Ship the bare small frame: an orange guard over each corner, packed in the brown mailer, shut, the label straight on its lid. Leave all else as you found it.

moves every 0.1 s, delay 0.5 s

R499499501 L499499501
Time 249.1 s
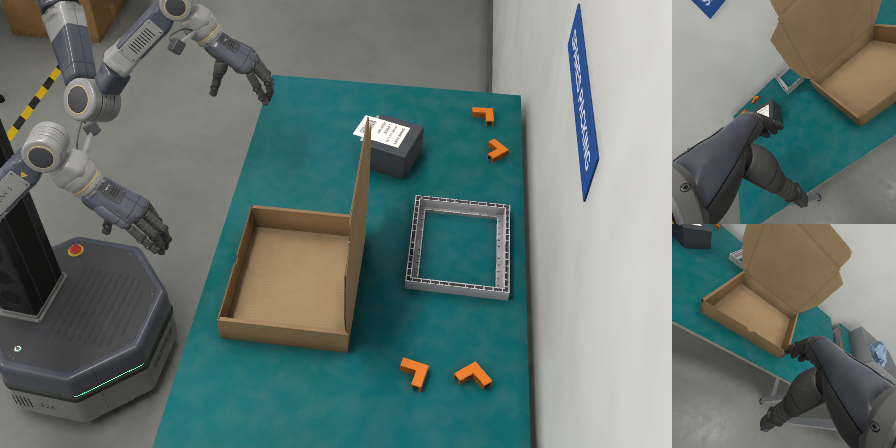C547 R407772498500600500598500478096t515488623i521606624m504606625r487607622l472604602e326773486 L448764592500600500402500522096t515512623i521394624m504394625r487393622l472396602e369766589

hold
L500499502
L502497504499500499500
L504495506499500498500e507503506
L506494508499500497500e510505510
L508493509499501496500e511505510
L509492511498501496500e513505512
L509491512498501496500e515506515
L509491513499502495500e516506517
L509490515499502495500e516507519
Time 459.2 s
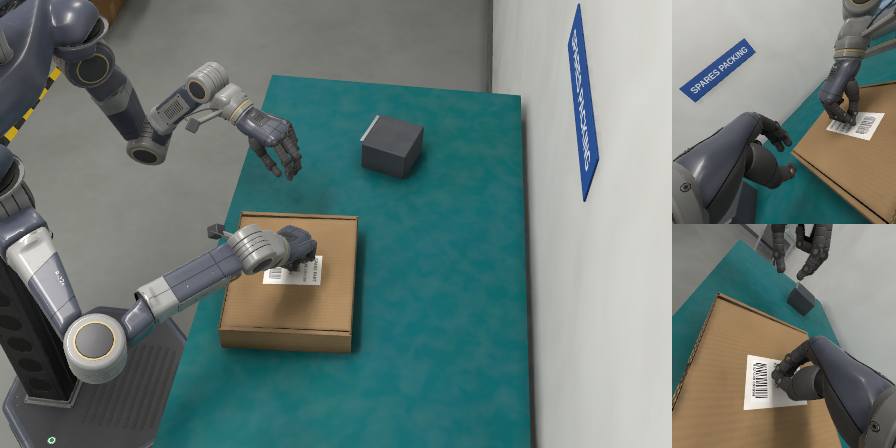C547 R477803506507599509547489588000t517546623i526549625m508548624r490543556l478542551e406758425 L473779548537590477425544550024t515473624i524433626m507434625r490460566l479461560e391803599

R496508501i497485493m501492495l500500499e499500499
R499506501t503517491i500485494m501493496r500501498l500501499e500500500
Rt501509495i502490496m500497498l500501498
Rt499501498i504494498m498502501r500501498
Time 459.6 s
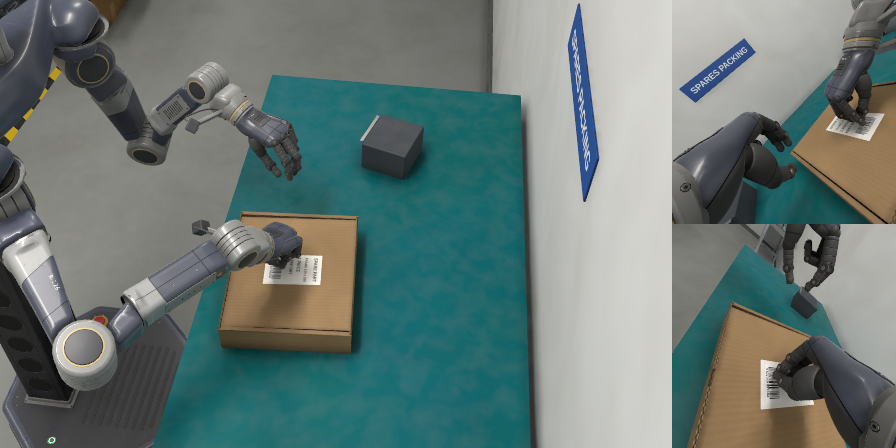C547 R470802506507599509547489588000t515548622i523551625m504546623r490543556l478541551e403758422 L473779548537590477425544550024t515473624i524433626m507434625r490460566l479461560e391803599

Rt498496500i501498499m498504502
Ri501499500r500499502l501499502
Rt499497500m500504502r500498504l501499503
R498505499r500498504l501498504
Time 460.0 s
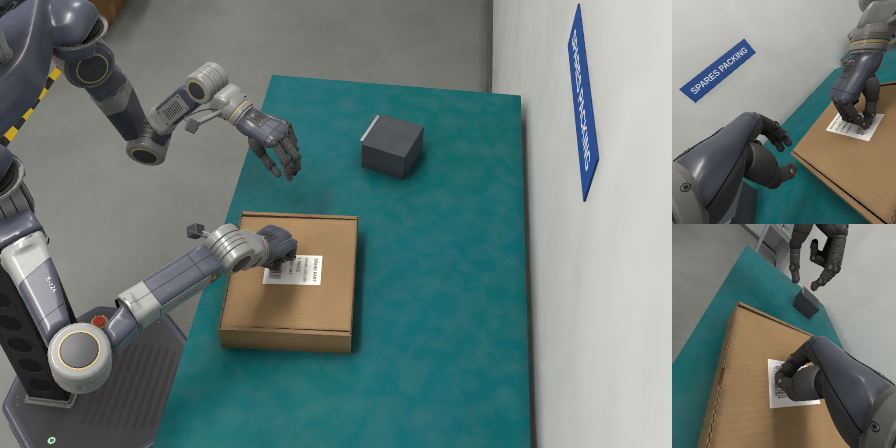C547 R468804506508599510547488587000t517546622i523553626m507545623r490544555l478542550e401759421 L473779547537590477425544550024t515473624i524433626m507434625r490460566l479461560e391803599

Rr500499503
Rl500499502
Rr500500501 L500500500
Rr500500501
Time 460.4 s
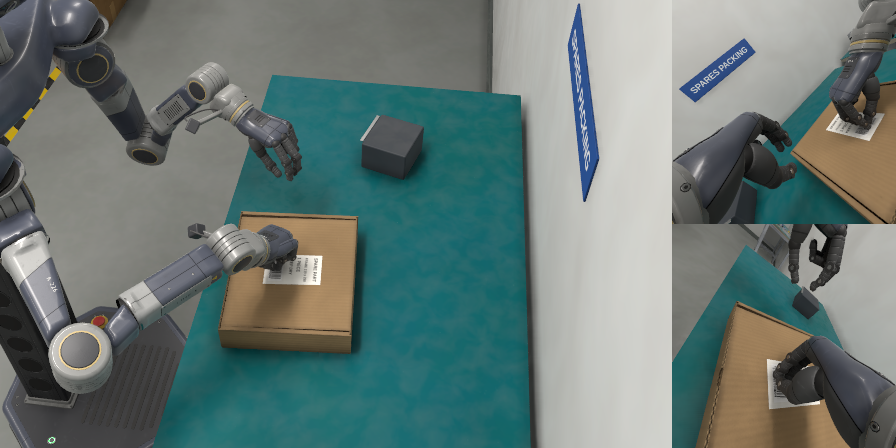C547 R468804506508599510547488587000t516544622i524552626m505547624r490543556l478542550e401759421 L473779548537590477425544550024t515473624i524433626m507434625r490460566l479461560e391803599

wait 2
R498495499t499497501i500501500m500502501l501500501 L499498502t500508500i500493499m500492500
R498484497t498487502i501511502m500513502r500500502l501500502 L499497504t500513500i500488499m500486500
R499474486501503499500t498475503i501524502m500521502r500498504l500500502 L499496505i500489500
R497472473502506498500t499473501i501524500m501523500e482490484 L499495506
R497474463503507498500t500481500i499517499m501517499r500499503l500500502e475493482 L499495506
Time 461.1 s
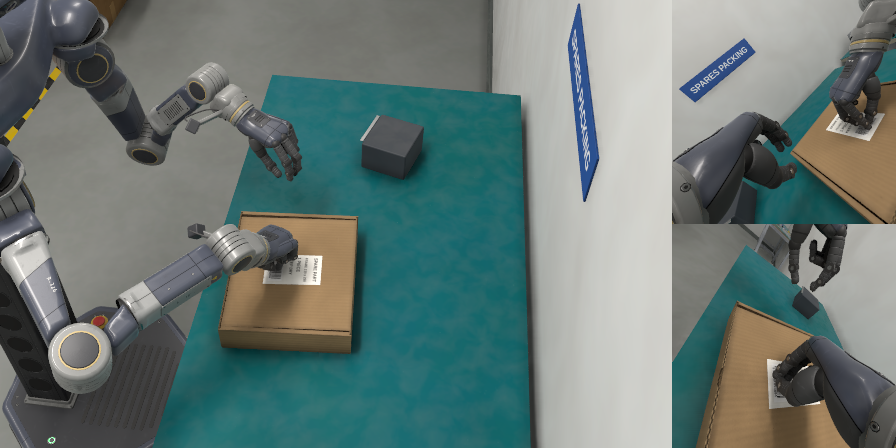C547 R468804506508599510547488587000t516543621i524551626m505549625r490542560l478540554e401759421 L473779547537590477425544550024t515473624i524433626m507434625r490460566l479461560e391803599

R497478459503508498500t501491500i499510498m501512499r500500502e471496483 L499496506
R498479457503509498500t501498500i499505499r500500502l500500502e469497484 L500497505
R498479457503509498500i499502499m500503500e470498487 L500497505
R498479457503508498500e471500490 L499496506
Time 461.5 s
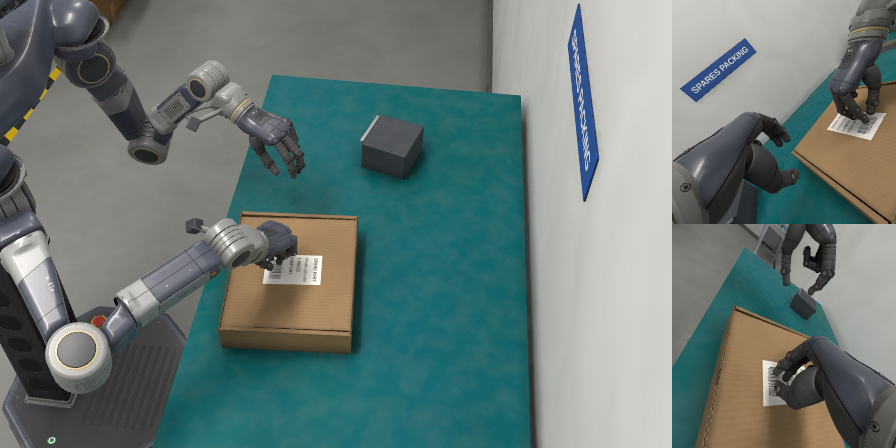C547 R468798503508599510548488587014t514532624i525561628m505560626r490541562l479540556e400756419 L473779549537590477425544550045t515483624i524423625m507422625r490460566l479461560e392803600

R497479458503508498500e473499492 L499496505
R498480460503508498500t500501501i500499500l501499501e477499494 L499497505
R498482463502507498500e480499495 L499497505
R498485469502506498500e484499497 L500497505
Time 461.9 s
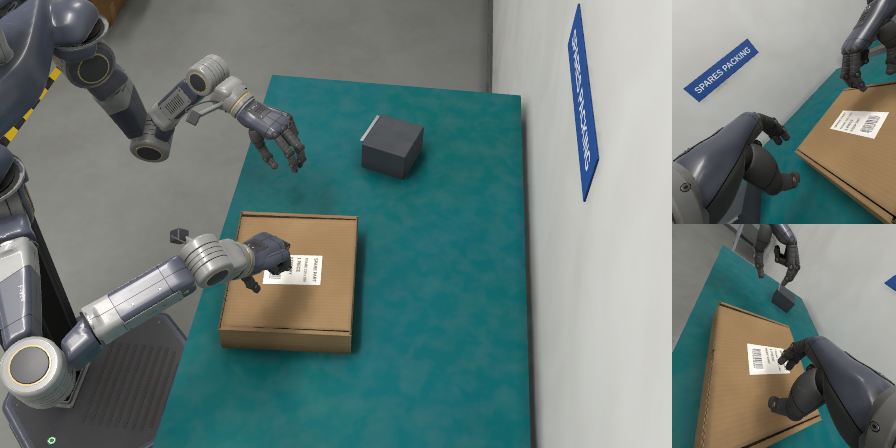C547 R467787486512598513558482579051t514513624i524580626m506579626r490540565l478540558e386754411 L473777551537590477425544550050t515486624i524421626m507420625r490460566l479461560e393802601

R498488476502505499500e488499498 L500497504
R499493487501503499500 L499498503
hold
hold
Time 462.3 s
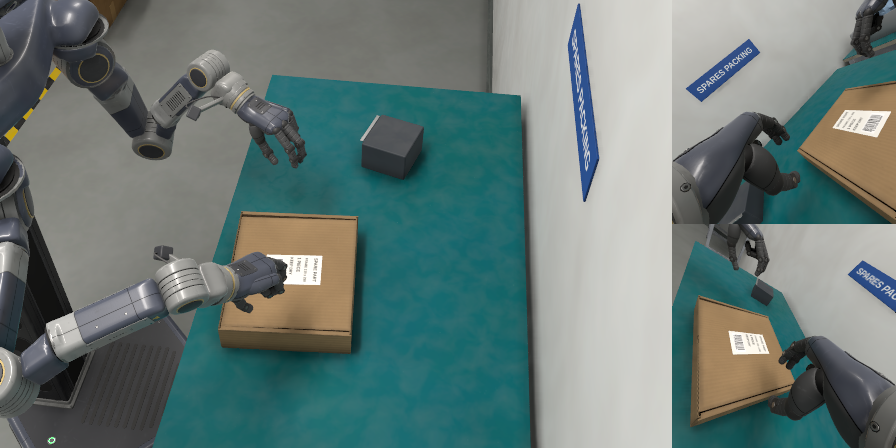C547 R467778467518597516567476570051t515514624i524580626m506580626r490540566l478540559e374754407 L473776553537590477425544550050t515486624i524421626m507420625r490460566l479461560e394801602

hold
hold
hold
R499499502
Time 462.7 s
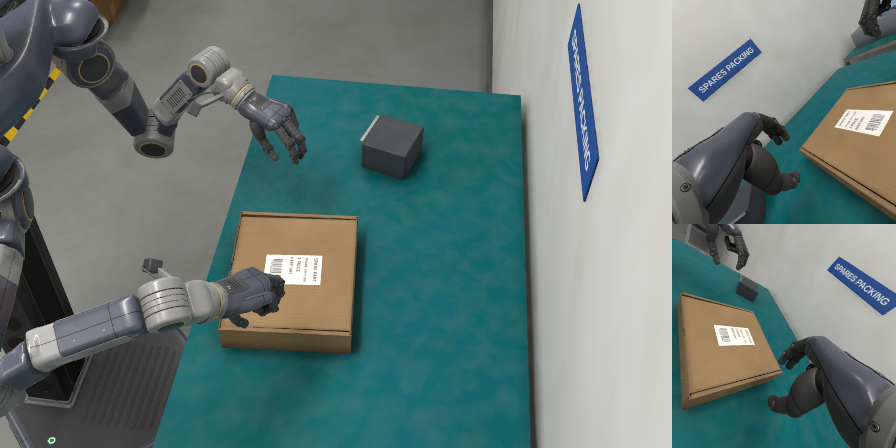C547 R466773456521596517572472564050t515514625i524579626m506580626r490540566l479539560e368754406 L473774555537590477425544550050t515486624i524421626m507420625r490460566l479461560e394801603

hold
hold
hold
hold
hold
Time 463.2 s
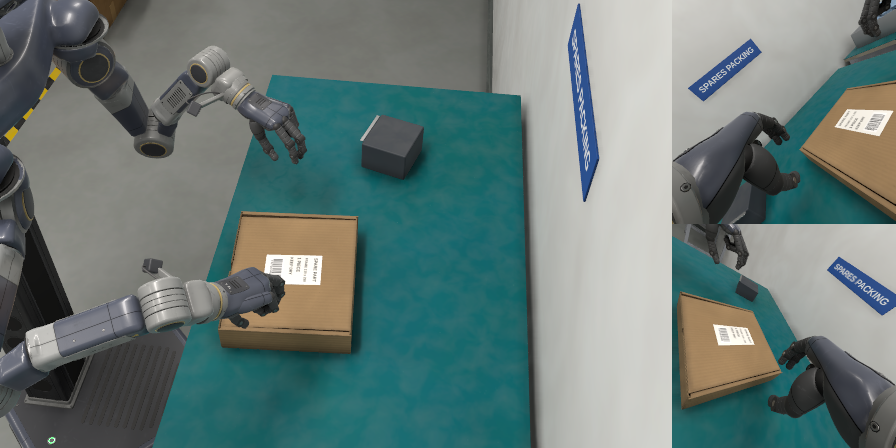C547 R466773456521596517572473564050t515514625i524579626m506580626r490540566l479539560e368753406 L473774555537590477425544550050t515486624i524421626m507420625r490460566l479461560e394801603

hold
hold
hold
hold
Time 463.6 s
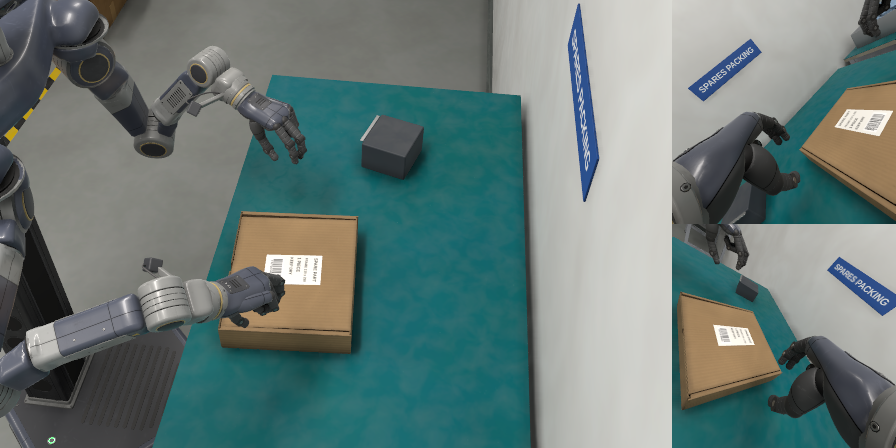C547 R466773456521596517571473564050t515514625i524579626m506580626r490540566l479539560e368753406 L473774555537590477425544550050t515486624i524421626m507420625r490460566l479461560e394801603

hold
hold
hold
hold
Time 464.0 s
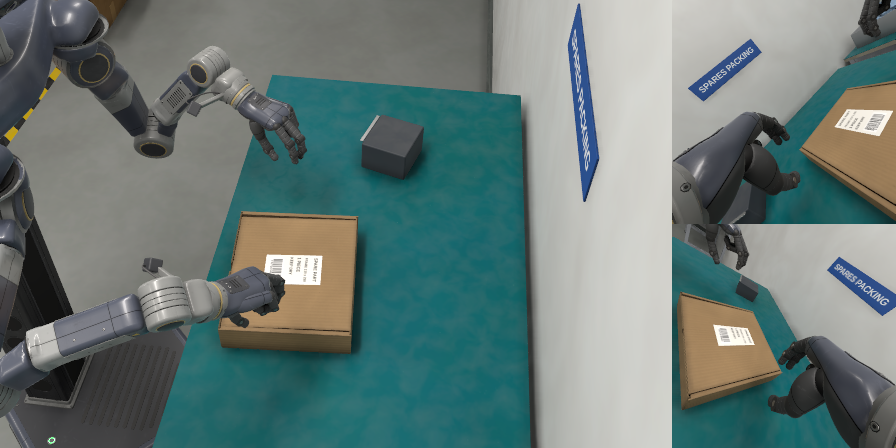C547 R466773456521596517572473564050t515514625i524579626m506580626r490540566l479539560e368753406 L473774555537590477425544550050t515486624i524421626m507420625r490460566l479461560e394801603

done
